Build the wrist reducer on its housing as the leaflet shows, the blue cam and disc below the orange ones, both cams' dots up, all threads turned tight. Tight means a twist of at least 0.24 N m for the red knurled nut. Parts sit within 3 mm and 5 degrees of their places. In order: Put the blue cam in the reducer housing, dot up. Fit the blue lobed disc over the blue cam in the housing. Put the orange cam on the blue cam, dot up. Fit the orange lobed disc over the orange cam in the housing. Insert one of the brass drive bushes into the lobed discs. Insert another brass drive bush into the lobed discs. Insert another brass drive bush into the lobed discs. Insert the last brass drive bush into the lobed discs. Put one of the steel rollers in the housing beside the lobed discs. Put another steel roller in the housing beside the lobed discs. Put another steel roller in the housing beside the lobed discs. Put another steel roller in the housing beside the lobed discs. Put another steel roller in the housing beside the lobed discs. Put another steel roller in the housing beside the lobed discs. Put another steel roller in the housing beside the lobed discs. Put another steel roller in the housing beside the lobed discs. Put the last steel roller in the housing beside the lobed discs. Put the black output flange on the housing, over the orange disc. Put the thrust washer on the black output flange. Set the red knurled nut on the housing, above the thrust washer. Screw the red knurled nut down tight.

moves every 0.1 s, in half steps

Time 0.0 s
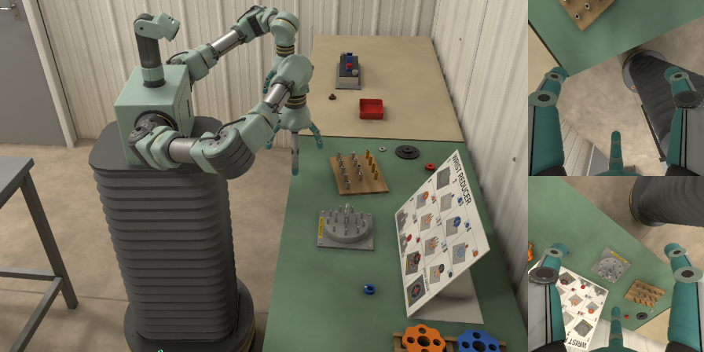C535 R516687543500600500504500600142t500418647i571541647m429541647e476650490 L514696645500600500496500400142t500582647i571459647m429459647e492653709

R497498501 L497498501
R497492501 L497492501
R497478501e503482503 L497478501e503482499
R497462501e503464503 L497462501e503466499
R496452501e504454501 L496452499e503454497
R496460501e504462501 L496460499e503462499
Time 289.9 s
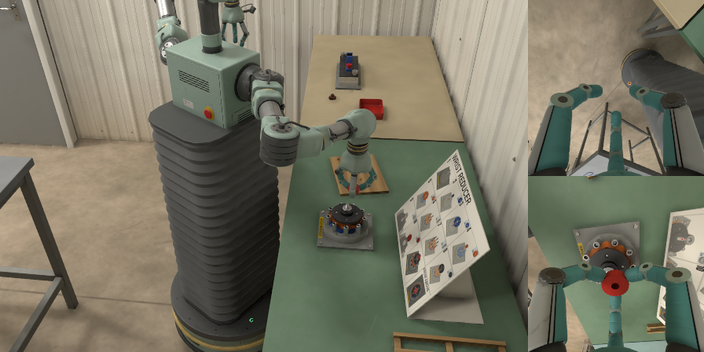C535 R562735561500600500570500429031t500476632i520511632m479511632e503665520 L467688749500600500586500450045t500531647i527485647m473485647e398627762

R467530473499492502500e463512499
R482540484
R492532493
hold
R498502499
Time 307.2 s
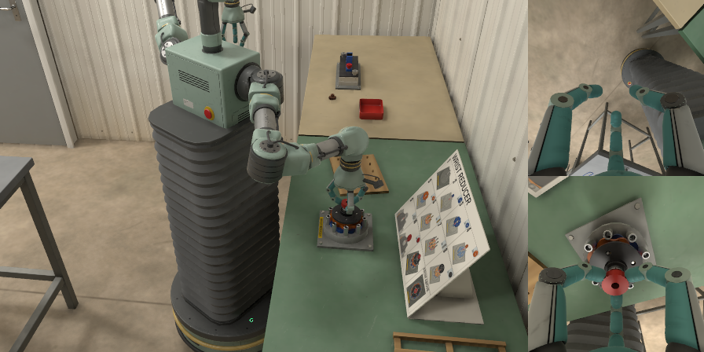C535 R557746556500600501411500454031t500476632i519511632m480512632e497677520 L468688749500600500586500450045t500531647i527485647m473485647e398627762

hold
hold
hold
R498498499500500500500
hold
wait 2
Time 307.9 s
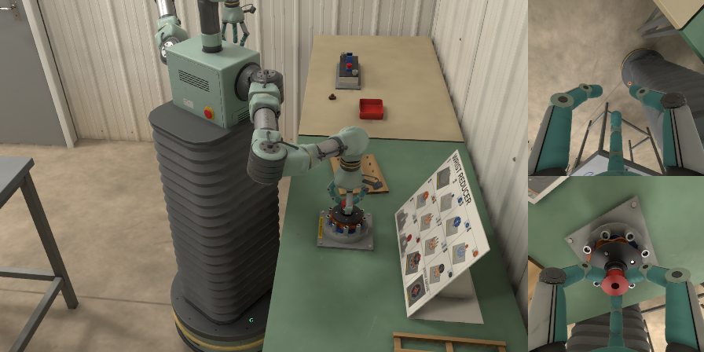C535 R557746556500600500409500458031t500476632i519511632m480512632e497678520 L467688749500600500586500450045t500531647i527485647m473485647e399627762

R498498499500500500500
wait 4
R497498501500498500500t500502499i496499498m503498498
R499496504500496500500t500499500i500500501m500500501
Rt500498500i501501500m499501500
R499498504500490500500t500497500i502501500m498501500
R497498501500456500500t500496500i503501499m496501499
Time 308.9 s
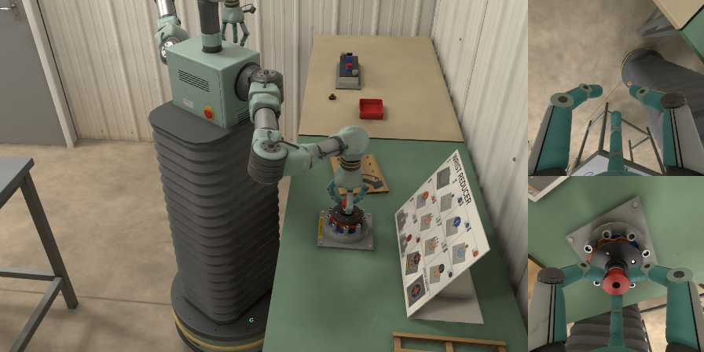C535 R557746556500600500411500455035t500474632i521513632m479513632e497677520 L468688749500600500586500450045t500531647i527485647m473485647e399627763

R498498499500416500500i504502500m496502500e509464499
R498498499500386500500i504502500
R498498499501376498500m498501500e512450502
R497498497501374498500
R499498497501374498500m499500500e515452505
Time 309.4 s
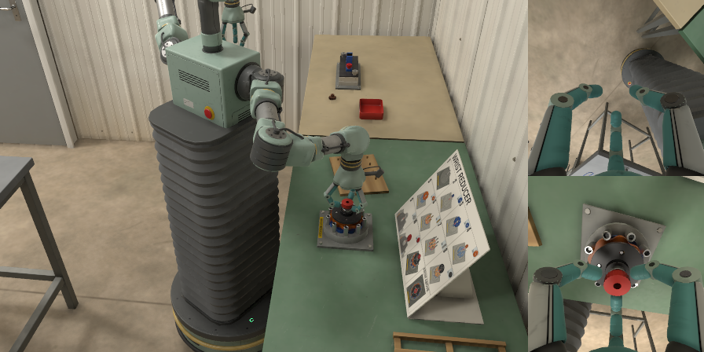C535 R557746556500600500466500406044t500471632i526515632m475515632e500667520 L468688749500600500586500450045t500531647i527485647m473485647e398627762

R499496497500374500500
R500496500500374500500e521456507
R498498499500374500500
R498498499501374498500t500499501e518458510
R498498499501374498500e518456510
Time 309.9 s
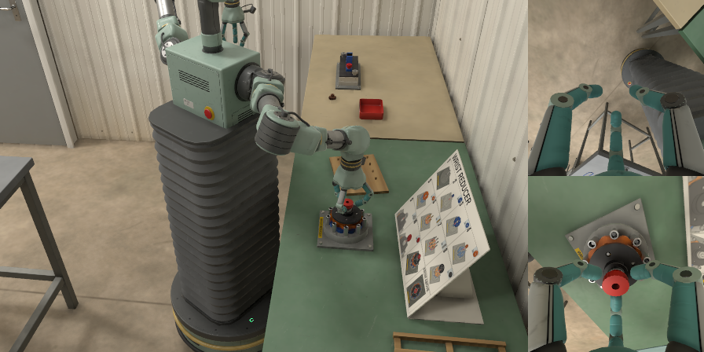C535 R557746556500600500556500417044t500470632i526515632m474515632e504657522 L468688749500600500586500450045t500531647i527485647m473485647e398627762

R498496499500374500500
R498498499500374500500e522460511
R498498499500380500500t500505500i497498501m503498501
R498498499502416501500t500506500i496498501m504498501
Ri496498500m504498500
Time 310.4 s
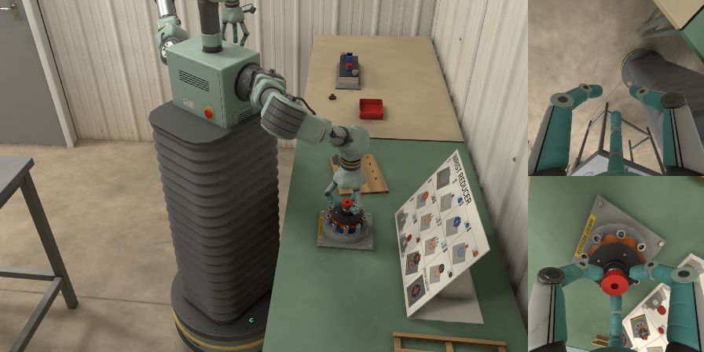C535 R557746556500600500600500491039t500474633i524514633m476514633e508648524 L468688749500600500586500450045t500531647i527485647m473485647e398627762

Rt500504500i495497500m505497500
Rt500498500i495497500m505497500
R498498499500502500500i495497500m500500499
R498498499500510500500i498499499m499500499
R498498499500544500500t500503499i497498498m504497498e490520493
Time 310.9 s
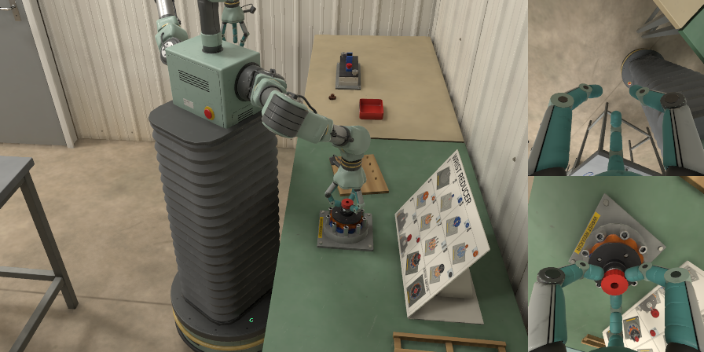C535 R557746556500600500600501495034t500473633i519511633m478513633e509647524 L467688749500600500586500450045t500531647i527485647m473485647e398627762

R496498499500584500500t500506497i494497496m508495496
R496498499500614500500t500505498m507496497e477542486
R496498499500624500500m507496497
R496498499500626500500e478546489
R496498501498626499500m506495497
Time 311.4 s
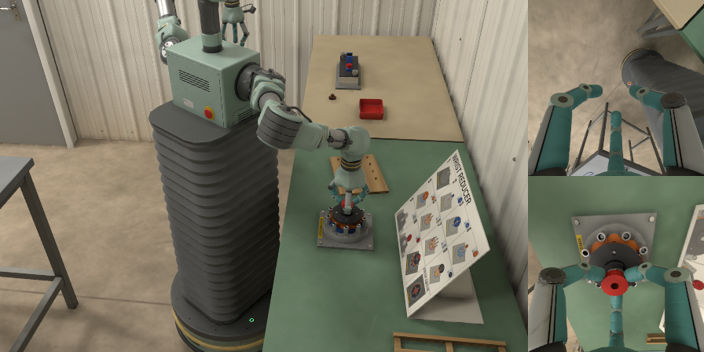C535 R557746556500600501576501435031t500475632i519510632m480513633e505655522 L468688749500600500586500450045t500531647i527485647m473485647e398627762

R496498501500626500500t500504498i493497496m507494496e480550491
R496498501500626500500t500505498i492497496
R496498501500626500500i491496495m509493495e480552491
R495496503500626500500
R497496503500626500500e483554495
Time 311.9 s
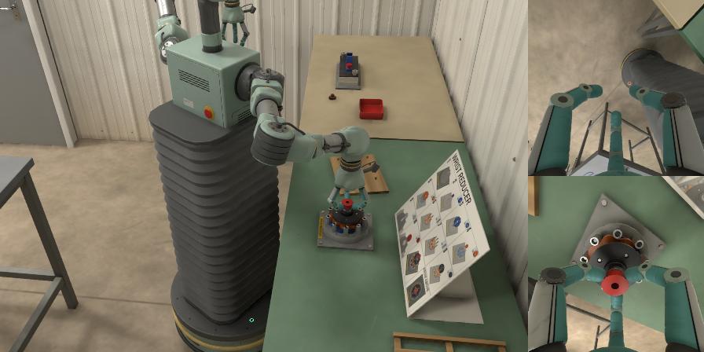C535 R557746556500600500482500402031t500476632i519510632m481513633e500665520 L468687749500600500586500449045t500531647i527485647m473485647e399627763

R497498503500626500500
R497498503500626500500e487560500
R497496503500620500500
R497496503500584500500
R499496504500544500500
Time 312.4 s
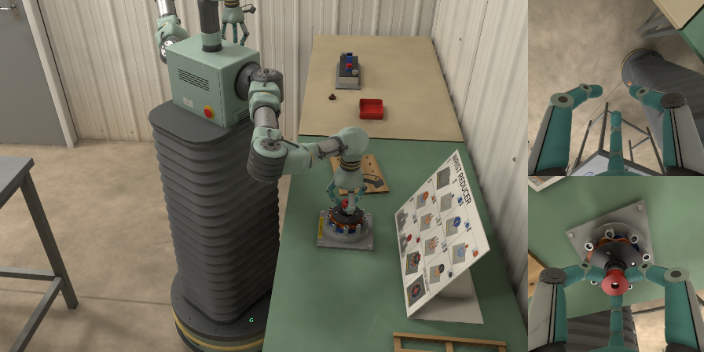C535 R557746556500600501413500451030t500476632i519510632m481512633e497676520 L467688749500600500586500450045t500531647i527485647m473485647e399627763

Ri491497496m508493495
hold
hold
R497498501500500500500
hold
hold
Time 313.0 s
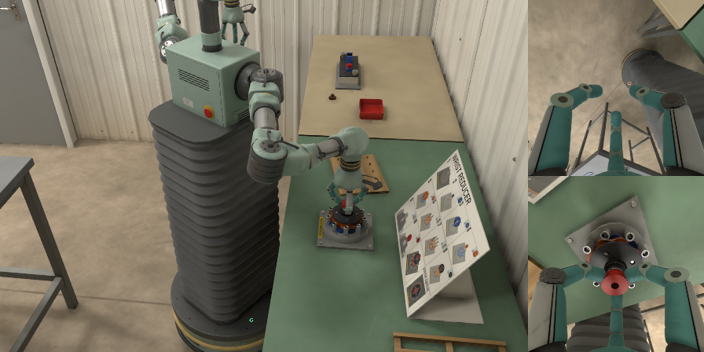C535 R557746556500600501409500458030t500476632i519510633m481512633e497677520 L467688749500600500586500450045t500531647i527485647m473485647e399627763

hold
R499496504500496500500m507494496
Rt500502499i496499498m503498498
R499498504500494500500t500499500i501500500m499500500
R499498504500488500500t500498500i501501500m498501500
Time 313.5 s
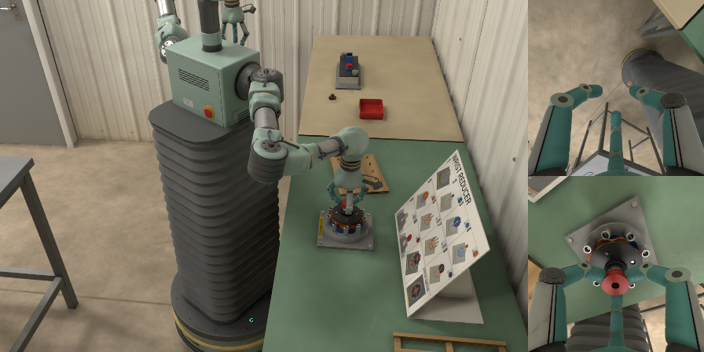C535 R557746556500600500410500457032t500475633i520511633m480513633e497677520 L468688749500600500586500450045t500531647i527485647m473485647e399627763

R499498504500454500500t500497500i502501500m497501500
R499496502501414498500t500496500i503502500m497502500e511464499
R500498500501386498500t500496500i505503500m496502500
R498498499501376498500i505503499m496501500e514450502
R498498499500374500500t500499500i503502499
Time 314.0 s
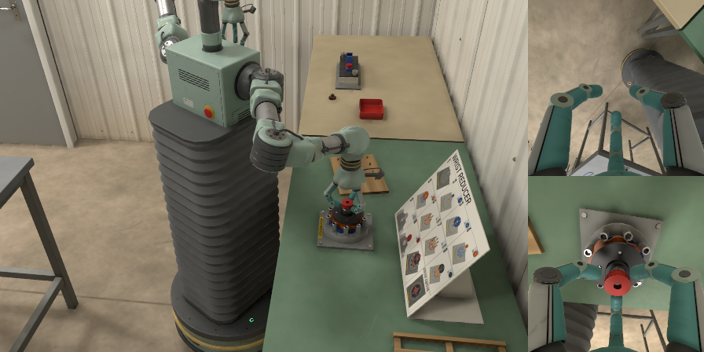C535 R557746556500600500457500410044t500470633i527515633m475515633e500669520 L468688749500600500586500450045t500531647i527485647m473485647e399627763

R498498499500374500500i501500500e518452504
R498496499500374500500i499500500
R498496499501374498500e517454507
R499498497501374498500i499500500
R498498499501374498500e517456507
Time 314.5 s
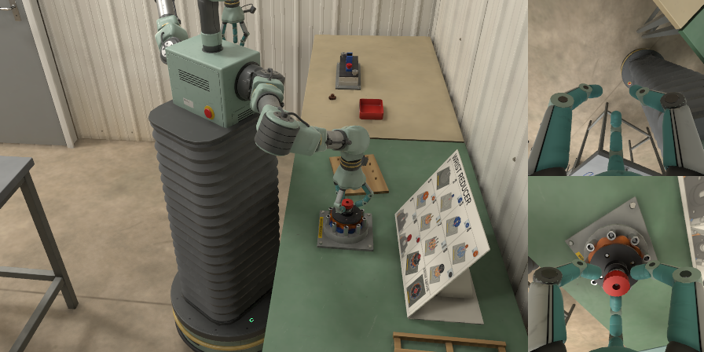C535 R557746556500600500548500412045t500470633i526515632m474515633e504658521 L467688749500600500586500450045t500531647i527485647m473485647e398627763

R498498499500374500500
R498498499500374500500e520460509
R498498499500374500500
R498498499500382500500t500502500i497498500m504498500e518464510
R498496499500416500500t500503500i496497500m505497500
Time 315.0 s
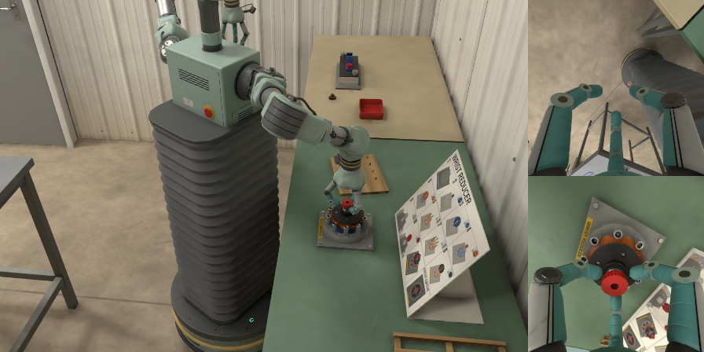C535 R557746556500600500599500485042t500471632i525514633m476514633e508648523 L468688749500600500586500450045t500531647i527485647m473485647e399627763

Rt500506500i496497500
Rt500505500i496498500m505497500
R498498499t500504500i496498500m501500499
R498498499500502500500t500498500i496498500m500500499
R498498499500510500500i496498500
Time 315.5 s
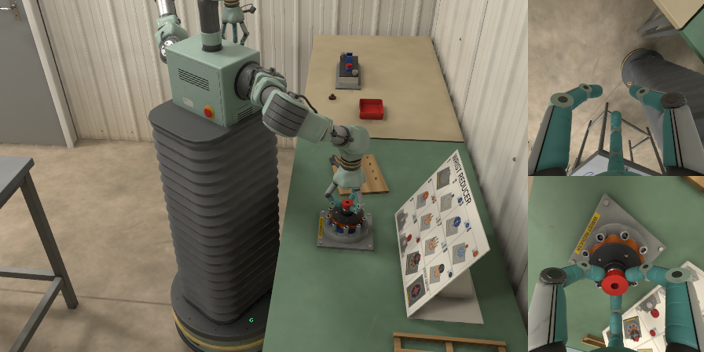C535 R557746556500600500600500495034t500474633i519511633m478513633e509647524 L467688749500600500586500450045t500531647i527485647m473485647e398627763

R498498499500544500500t500501499i499499499m503498499
R498498499500584500500t500504498i496498497m506496497e484528491
R496498499500614500500
R496498499500624500500t500504499i495498498m506496497e475546486
R496498499500626500500t500504499i495498498m507495497
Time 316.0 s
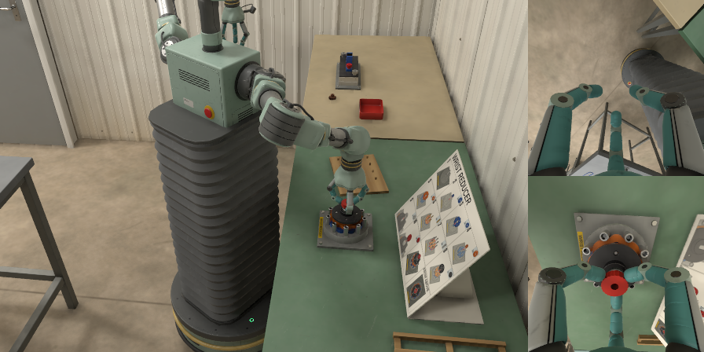C535 R557746556500600500576500435031t500475632i519510632m479513633e506652522 L468688749500600500586500450045t500531647i527485647m473485647e398627763

R496498499500626500500i494498497m507495496e476548488
R496498501500626500500m506495496
R496498501500626500500t500504498m506494496e476550490
R495498503500626500500i493497496m507493496
R495498503500626500500t500505497i492497495m508493495e479554493
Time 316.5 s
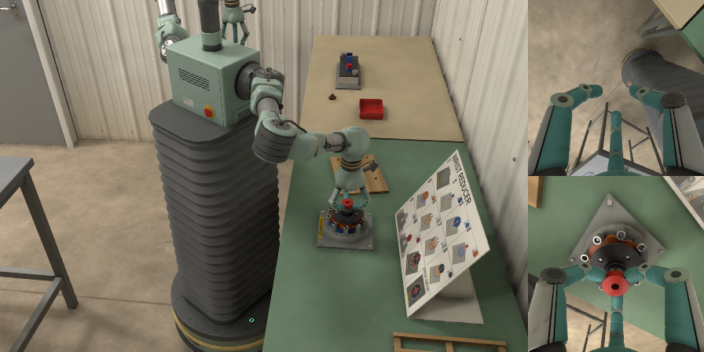C535 R557746556500600500492500400031t500476632i519510632m480514632e502662520 L468688749500600500586500450045t500531647i527485647m473485647e399626763

R495498503500626500500t500504498
R494496504500626500500i492497496e484558497
R494496504500626500500
R494496504500618500500e489558503
R496496505500584500500
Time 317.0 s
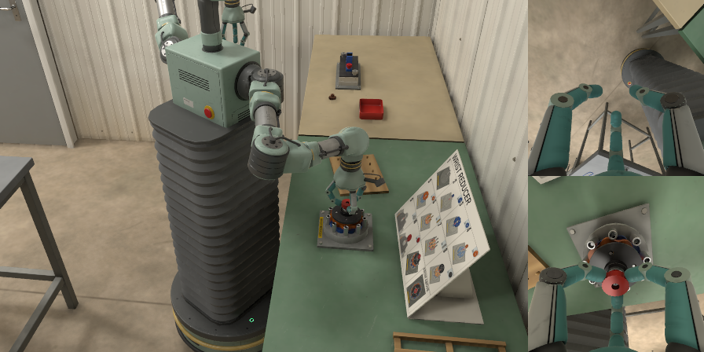C535 R557746556500600500420500440031t500476632i519510632m480514632e498674520 L468688748500600500586500450045t500531647i527485647m473485647e399627763

R496496505500544500500
hold
hold
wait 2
R497496501500500500500
Ri491498496m506492496
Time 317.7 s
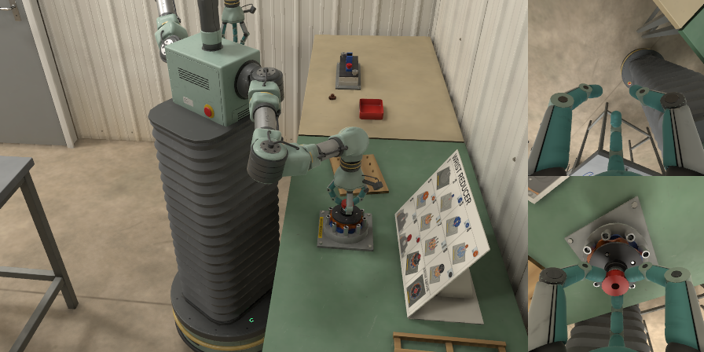C535 R557746556500600501410500457031t500476632i520510632m481513632e497677520 L468688748500600500586500450045t500531647i527485647m473485647e399626763

hold
hold
R497498501500500500500
hold
hold
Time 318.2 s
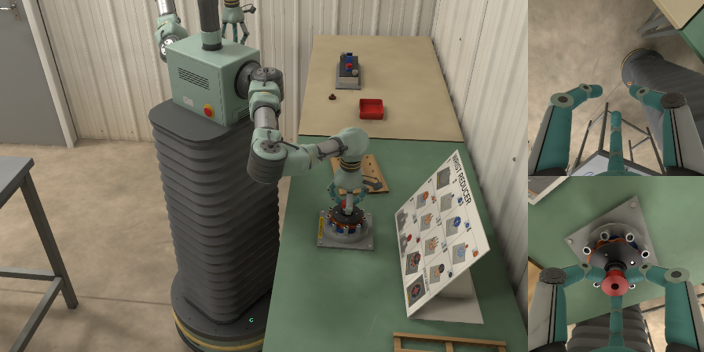C535 R557746556500600501409500458031t500476632i519511632m480512632e497677520 L468688749500600500586500450045t500531647i527485647m473485647e399626763

R497496501
Rt500503498i494498497m505495497
R497496503500496500500t500501499i498499499m502499499
R498496506498494499500t500499500i501500500m499500500
Rt500498500i502501500m498501500
R498498506498484499500t500497500i502502500m497501500
R497498503500450500500t500495500i503502500m496502500
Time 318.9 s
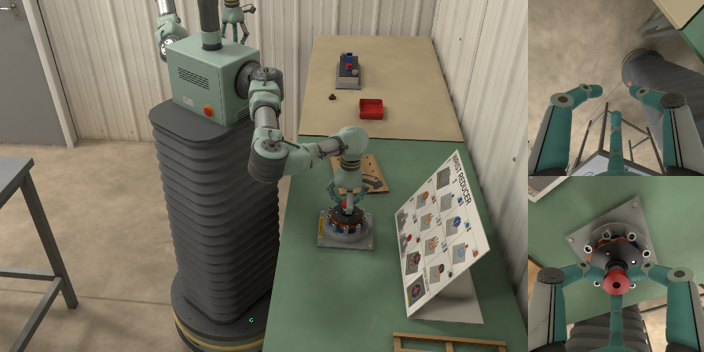C535 R557746556500600500411500455036t500473632i522512633m478514633e498676520 L468688749500600500586500450045t500531647i527485647m473485647e399626763

R497498501500412500500t500497500i504503499e513464500
R498498499500384500500i504502500
R499498497500376500500i502501500e513452500
R499498497500374500500t500500501m499500500
R499496497502374501500
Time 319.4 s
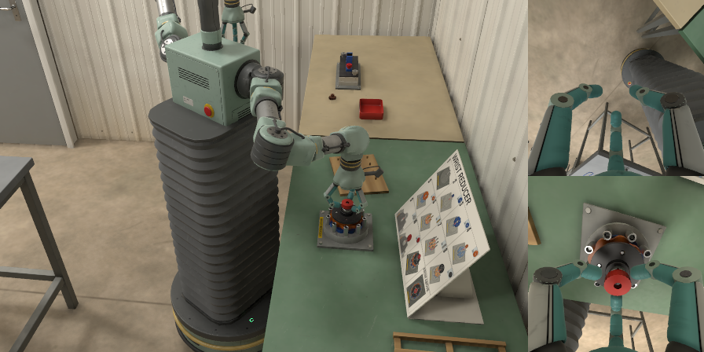C535 R557746556500600499468499405044t500470632i526515632m475515633e501667520 L467688749500600500586500450045t500531647i527485647m473485647e399626763

R498496499502374501500e516448503
R498496499502374501500
R498498499501374498500e517456507
R498498499501374498500
R498498499501374498500e520458511
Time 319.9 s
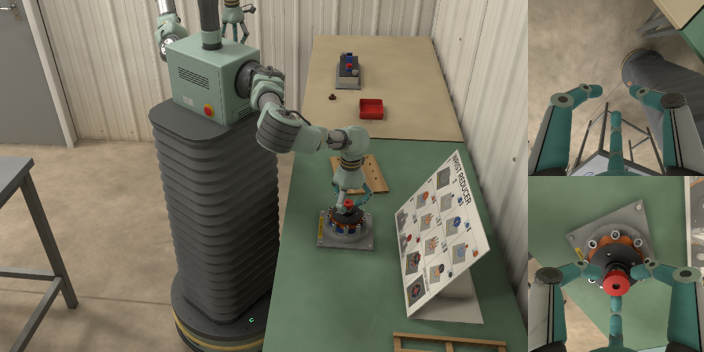C535 R557746556500600500558500418044t500470633i526515632m474515633e505655521 L467688749500600500586500450045t500531647i527485647m473485647e399626763

R498496499500374500500
R498498499500374500500e524460512
R498498499500384500500t500506500i496498500m504497500
R500498500500420500500
Rt500505500i496498500m505497500
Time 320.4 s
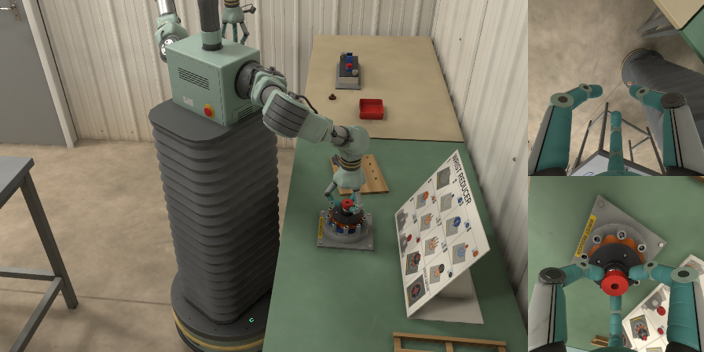C535 R557746556500600500600500491037t500474633i524514632m477513633e510646524 L468688749500600500586500450045t500531647i527485647m473485647e399626763

R498498499t500499500i496498501m505498500
Ri496498500m500500499
R498498499500502500500i496497500
R497498501500512500500i495497499
R497498501500548500500t500501499i499499499m502499499e488522492
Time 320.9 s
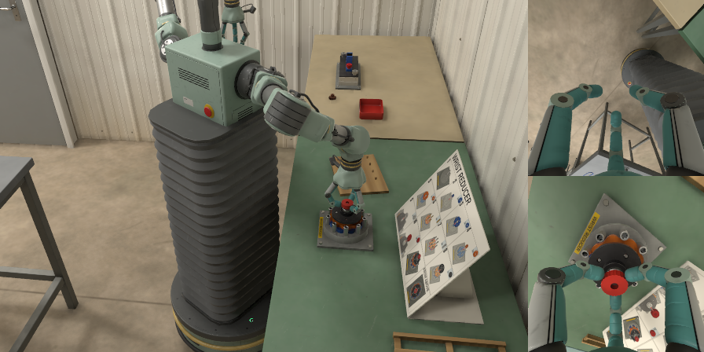C535 R557746556500600500600500495034t500473633i519511633m477513632e510646524 L467688749500600500586500450045t500531647i527485647m473485647e399626763

R496498499500588500500t500504498i497498497m505498498
R497498497500616500500i497499498e473544485
R495498496500624500500m505496498
R494498498500626500500i495498498m505495498e476546488
R494498500500626500500t500503499i494498497m505494497
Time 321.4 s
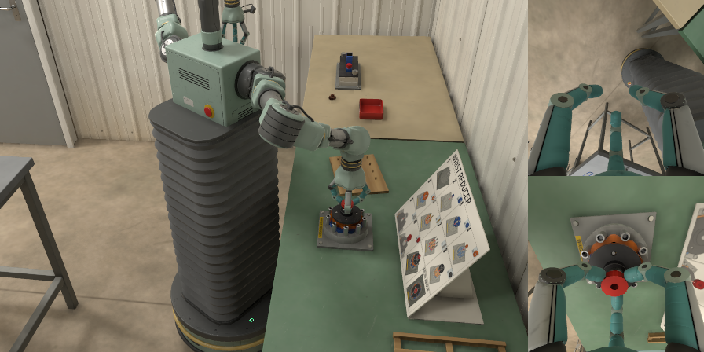C535 R557746556500600500568500427032t500476632i519510632m479514632e506654522 L468688749500600500586500450045t500531647i527485647m473485647e398626763

R494498500500626500500i493497496m506494496e478550491
R493498502500626500500t500504498i492497496m506493496
R493496502500626500500t500504498m507493496e477552493
R492496504500626500500i492496496
R492496504500626500500e480556496
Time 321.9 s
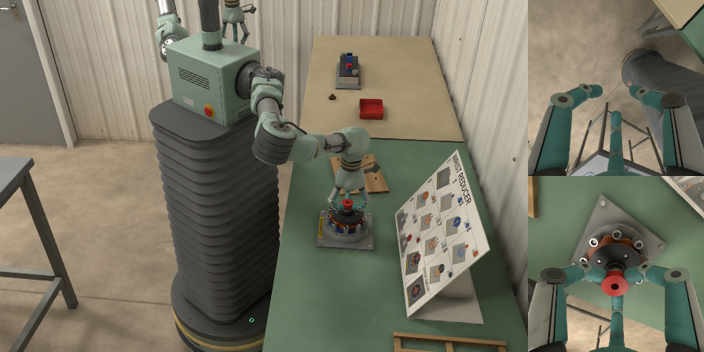C535 R557746556500600500481500402031t500476632i519510632m480514632e501665520 L468688748500600500586500450045t500531647i527485647m473485647e399626763

R494498504500626500500
R494498506500626500500i491497495m506492496e484558499
R496496507500616500500e487554500
R496496507500580500500e493542502
R496496507500540500500
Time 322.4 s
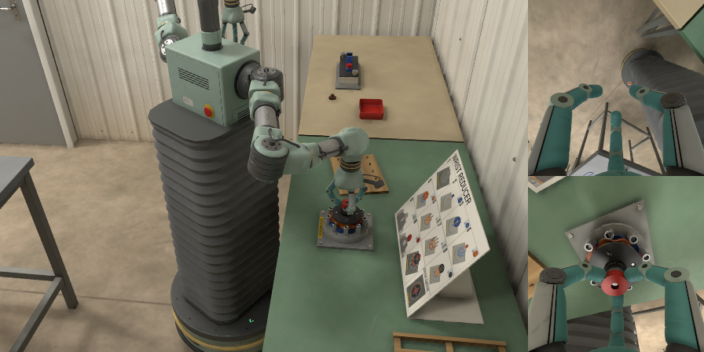C535 R557746556500600500412500452031t500476632i519510632m481514632e497676520 L468688748500600500586500450045t500531647i527485647m473485647e399626763

hold
hold
hold
R497496501500500500500
hold
